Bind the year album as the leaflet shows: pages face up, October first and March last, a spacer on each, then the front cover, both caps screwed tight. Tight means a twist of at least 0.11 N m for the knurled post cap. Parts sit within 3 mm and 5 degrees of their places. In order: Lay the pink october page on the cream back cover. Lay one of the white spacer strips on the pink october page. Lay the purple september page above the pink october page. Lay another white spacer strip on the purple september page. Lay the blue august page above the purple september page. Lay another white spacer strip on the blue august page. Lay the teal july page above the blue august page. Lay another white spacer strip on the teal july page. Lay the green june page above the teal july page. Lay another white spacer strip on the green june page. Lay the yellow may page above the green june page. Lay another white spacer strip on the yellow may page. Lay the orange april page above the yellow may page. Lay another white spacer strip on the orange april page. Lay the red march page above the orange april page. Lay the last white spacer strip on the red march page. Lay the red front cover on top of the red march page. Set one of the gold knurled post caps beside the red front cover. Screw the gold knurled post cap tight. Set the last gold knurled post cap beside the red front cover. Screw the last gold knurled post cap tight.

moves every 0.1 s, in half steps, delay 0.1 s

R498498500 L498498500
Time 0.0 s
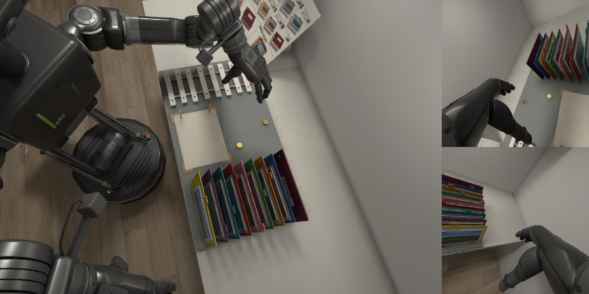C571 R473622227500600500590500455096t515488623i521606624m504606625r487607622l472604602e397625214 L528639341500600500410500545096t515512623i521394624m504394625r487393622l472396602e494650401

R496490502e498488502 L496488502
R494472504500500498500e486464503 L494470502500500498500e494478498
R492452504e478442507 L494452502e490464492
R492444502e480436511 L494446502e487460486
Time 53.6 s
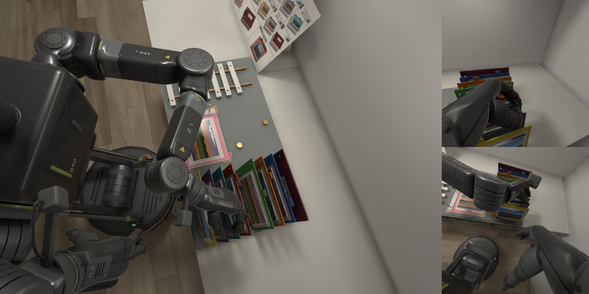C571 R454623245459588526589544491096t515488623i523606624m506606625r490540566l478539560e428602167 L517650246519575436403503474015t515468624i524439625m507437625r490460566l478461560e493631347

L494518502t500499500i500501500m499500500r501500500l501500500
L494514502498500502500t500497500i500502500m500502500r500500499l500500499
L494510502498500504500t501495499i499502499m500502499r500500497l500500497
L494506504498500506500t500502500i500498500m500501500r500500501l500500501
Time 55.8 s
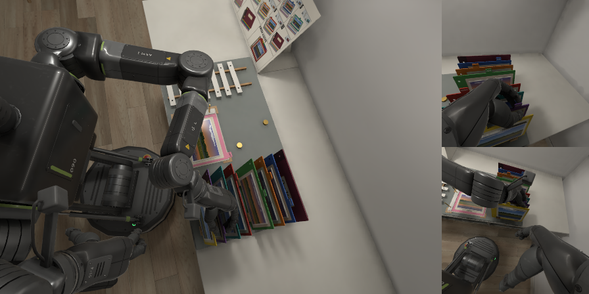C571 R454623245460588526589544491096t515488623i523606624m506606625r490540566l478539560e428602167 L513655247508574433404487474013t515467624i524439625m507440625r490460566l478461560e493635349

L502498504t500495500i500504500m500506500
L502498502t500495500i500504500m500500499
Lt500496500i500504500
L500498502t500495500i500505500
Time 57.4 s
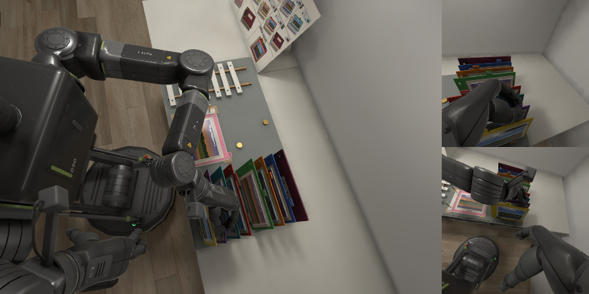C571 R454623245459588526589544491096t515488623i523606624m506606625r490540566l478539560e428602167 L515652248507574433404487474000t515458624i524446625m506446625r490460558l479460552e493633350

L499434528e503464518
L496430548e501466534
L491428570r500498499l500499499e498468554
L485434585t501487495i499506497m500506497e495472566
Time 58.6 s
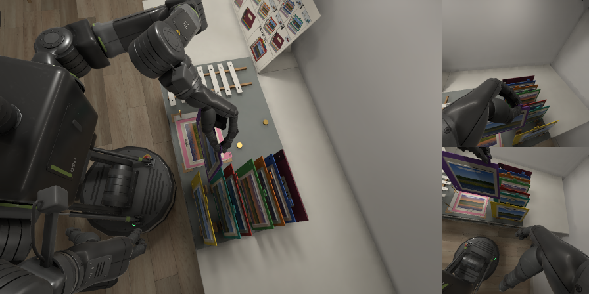C571 R454623245460588526589544491096t515488623i523606624m506606625r490540566l478539560e428603167 L509615294505573432405483474000t515458624i523446625m506445624r490458556l478458551e485618387

L524478545495500528500t501489496i499506498m500506497r500499499
L531488531495500534500
L537500523493498538500
L537508521494498540500i499505498
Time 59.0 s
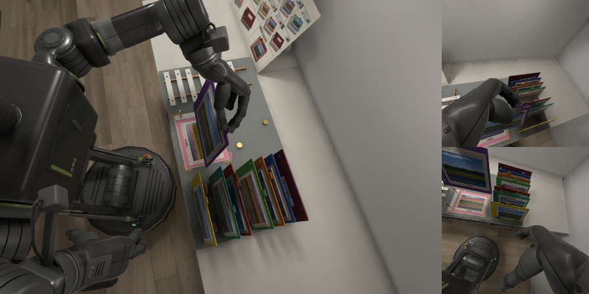C571 R454623245459588526589544491096t515488623i523606624m506606625r490540566l478539560e428603167 L514613301489570430411461475000t515458624i524447625m506445625r490457555l478458551e484619389

L535516521494498540500
L531522521493498538500
L529534521493498538500
L527542521493498538500
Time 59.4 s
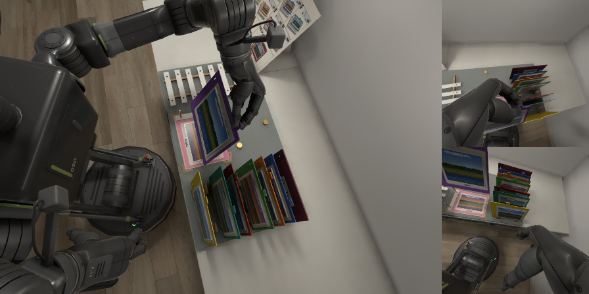C571 R454623245460588526589544491096t515488623i523606624m506606625r490540566l478539560e428603167 L520617305471561426426437476000t515458624i524447625m506445625r490457555l478458551e485622387

L523548521493498538500
L519552519494498540500
L515560519494498540500
L513566518493498538500t503487495m499508496e498532502
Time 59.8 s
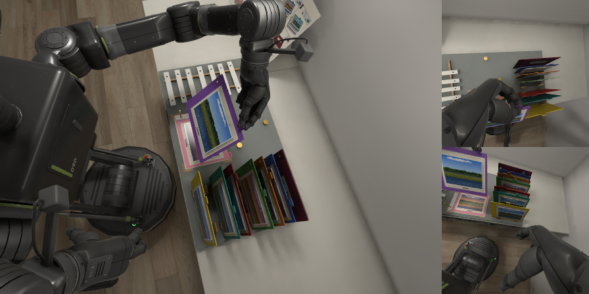C571 R454623245460588526589544491096t515488623i523606624m506606625r490540566l478539560e428603167 L524628308457547423448418479000t514458624i524447625m506445625r490457555l478458551e486629387

L509572518493498538500t503489496e494524510
L507574518493498538500t503487495m499509496e494524508
L503582518494498540500t502489496m500508496e496536502
L499586516494498540500t502488495
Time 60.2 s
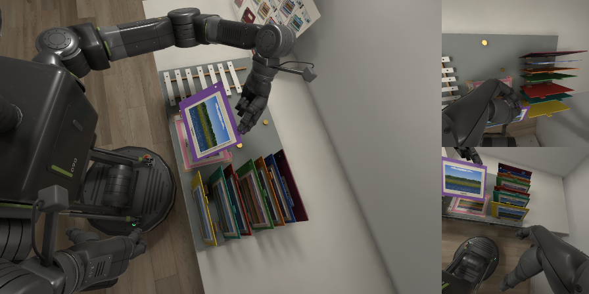C571 R454623245460588526589544491096t515488623i523606624m506606625r490540566l478539560e428603167 L526643312447530421473405483000t515458624i524447625m506445625r490457555l478458551e485635388

L493596514493498538500t503486495i498505498m499509496
L489600514493500538500t503484494i498506498m499510495
L488592512493500534500t503483494
L488580510495500530500
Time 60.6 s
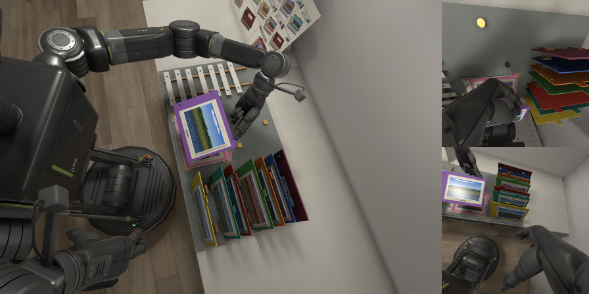C571 R454623245460588526589544491096t515488623i523606624m506606625r490540566l478539560e428603167 L524662314442511419499401488000t515458624i523447625m507445625r490457555l478458551e483647387

L490558508497498522500
L492538506499500516500
L496518502
hold
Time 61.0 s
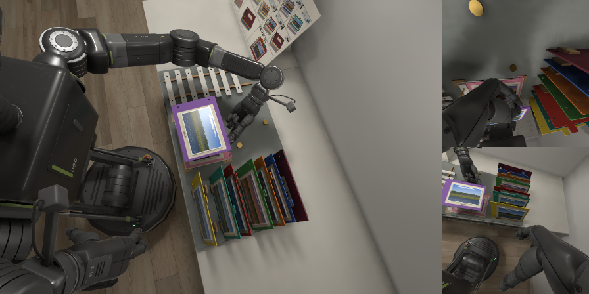C571 R454623245460588526589544491096t515488623i523606624m506606625r490540566l478539560e428603167 L523671316441502419512401489000t515458624i523447625m507445625r490457555l478458551e482652385

hold
hold
hold
hold
Lt504483493m498511494
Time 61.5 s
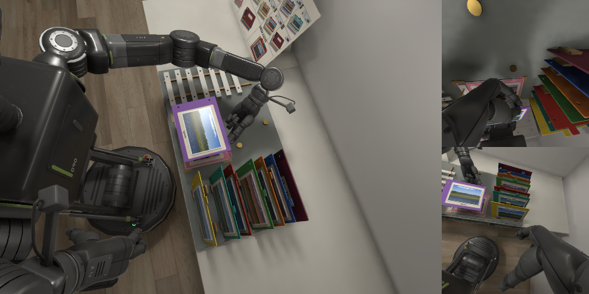C571 R454623245459588526589544491096t515488623i523606624m506606625r490540566l478539560e428603167 L523671315441502419511401489000t515458624i523447625m507445625r490457555l478458551e482652385

hold
hold
L498502500498500502500
L500508500496500504500
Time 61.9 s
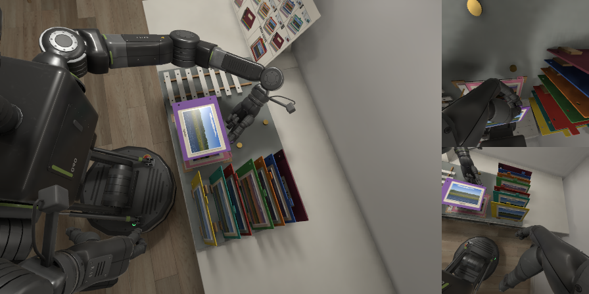C571 R454623245459588526589544491096t515488623i523606624m506606625r490540566l478539560e428603167 L523671315441502419512401489000t515458624i523447625m506445625r490457555l478458551e482652385

L500516500496500506500
L500520500496502506500
L500522500496502506500
L500518500
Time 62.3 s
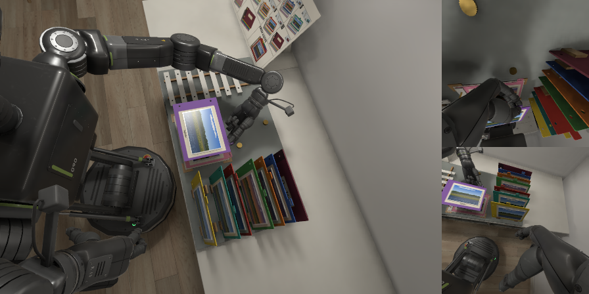C571 R454623245459588526589544491096t515488623i523606624m506606625r490540566l478539560e428603167 L524675315441497420516402492000t515458624i523447625m506445625r490457555l478458551e483654382

L498512500
L498508500
hold
hold
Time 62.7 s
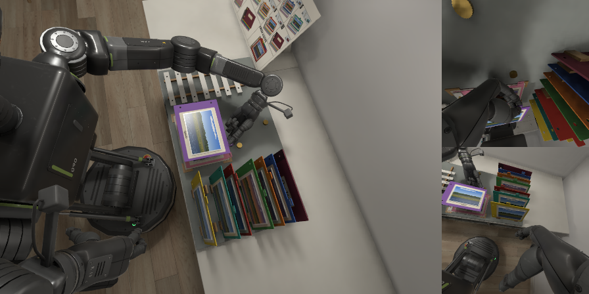C571 R454623245459588526589544491096t515488623i523606624m506606625r490540566l478539560e428603167 L524678315440496420516402492000t515458624i523447625m506445625r490457555l478458551e483655382

hold
L498494500
L498490502498498498500
L498488502498496496500
L498492502498496496500
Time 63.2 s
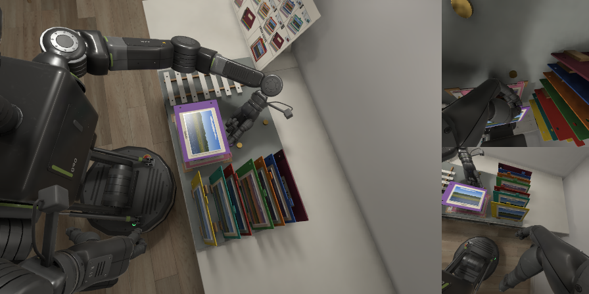C571 R454623245459588526589544491096t515488623i523606624m506606625r490540566l478539560e428603167 L524677315441496419515401493000t515458624i523447625m506445625r490457555l478458551e482655383

L496498500
L498504502498498498500
L498504500
L498504502
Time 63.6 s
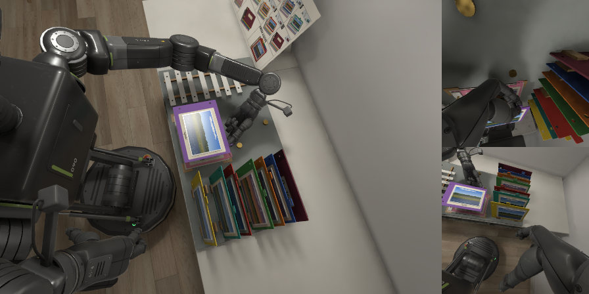C571 R454623245459588526589544491096t515488623i523606624m506606625r490540566l478539560e428603167 L524677315443496418513401495000t515458624i523447625m506445625r490457555l478458551e481656384

hold
hold
hold
L498498500
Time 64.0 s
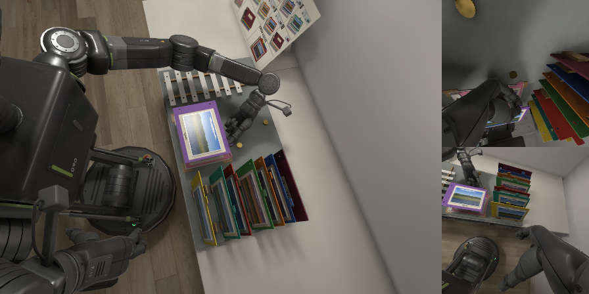C571 R454623245459588526589544491096t515488623i523606624m506606625r490540566l478539560e428603167 L523678315443496418513401495000t515458624i523447625m506445625r490457555l478458551e481656384

hold
L498500500
L498502500
L498504500
L498506500
L498506500
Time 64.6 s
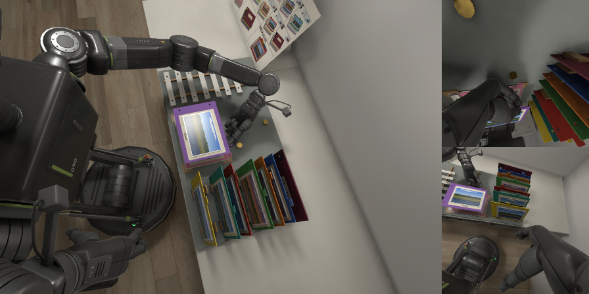C571 R454623245459588526589544491096t515488623i523606624m506606625r490540566l478539560e428603167 L523679315443496418513401495000t515458624i523447625m506445625r490457555l478458551e481656384

L498506502
L498506502
L498506502
L498506500
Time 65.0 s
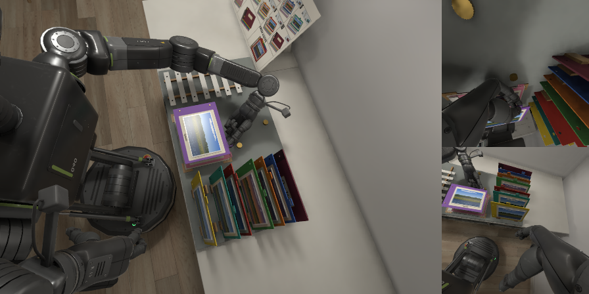C571 R454623245459588526589544491096t515488623i523606624m506606625r490540566l478539560e428603167 L523680315443496418513401495000t515458624i523447625m506445625r490457555l478458551e481657383

hold
hold
hold
hold
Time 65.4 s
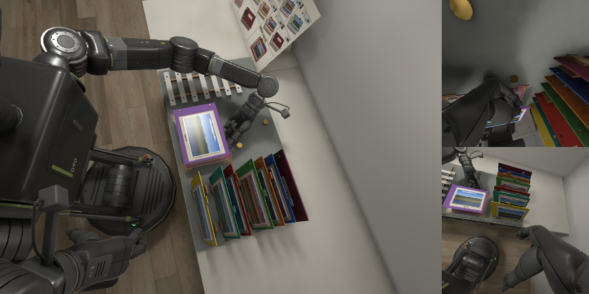C571 R454623245459588526589544491096t515488623i523606624m506606625r490540566l478539560e428603167 L523681315443496418513401495000t515458624i523447625m506445624r490457555l478458551e481657383

L498498502496500498500
L498498502492500498500
L498498502488500496500t503486495i499504498m499510495
L498498502484500497500t503485494i499505498m499511494
